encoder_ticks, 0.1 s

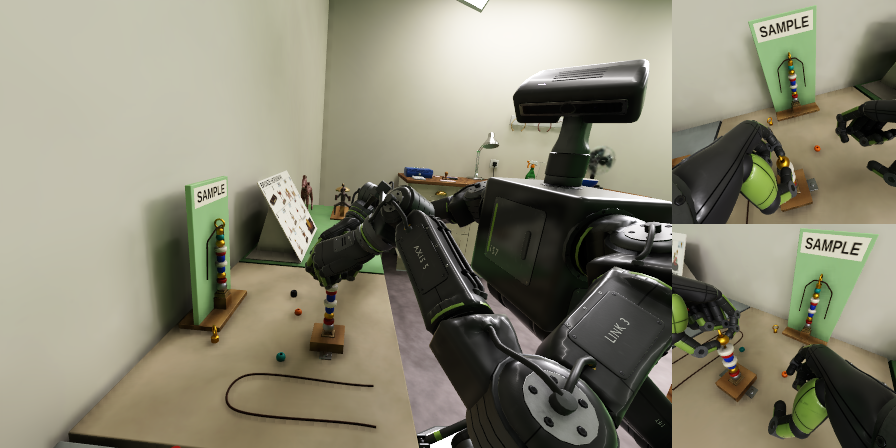R joints 53 48 -45 126 58 -73 68, 449 -91 110, -5 51 -86, 99 10 0, 25, tips 16 19 107, 16 75 108, 6 44 74, -10 40 66, -22 39 60. L joints 69 34 -58 122 51 -86 84, 464 26 139, 1 -43 -90, -100 -1 -1, 7, tips 18 -31 106, 18 -61 108, 6 -45 62, -10 -43 56, -22 -42 51. Torso joints 296. Base. Camera 494 584 408, -5 -96 -26, -100 4 6
2646,2596,1532,3479,2713,1223,2825,25,16,19,107,16,75,108,6,44,74,-10,40,66,-22,39,60,2829,2430,1390,3432,2623,1066,3002,7,18,-31,106,18,-61,108,6,-45,62,-10,-43,56,-22,-42,51,296,0,0,2048

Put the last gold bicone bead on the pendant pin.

2646,2596,1532,3479,2713,1223,2825,25,16,19,107,16,75,108,6,44,74,-10,40,66,-22,39,60,2821,2432,1386,3433,2616,1072,3001,3,18,-32,105,19,-59,107,6,-44,63,-10,-43,56,-21,-41,52,296,0,0,2048
